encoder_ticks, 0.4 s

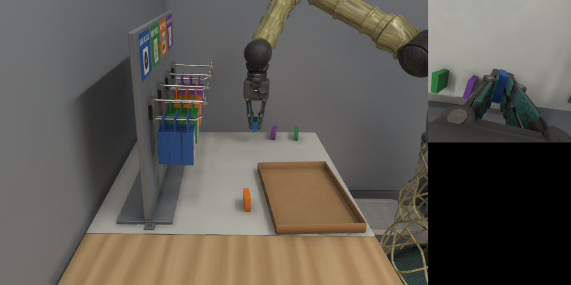R joints 155 61 11 117 -73 -65 -14, 597 -470 73, 0 0 -100, 72 -69 0, 14. Torso joints 555. Camera 1418 489 522, -52 -76 -38, -83 56 -1
3816,2743,2171,3384,1221,1312,1893,14,555

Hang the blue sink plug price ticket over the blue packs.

3719,2626,2304,3294,1327,1302,1874,8,554
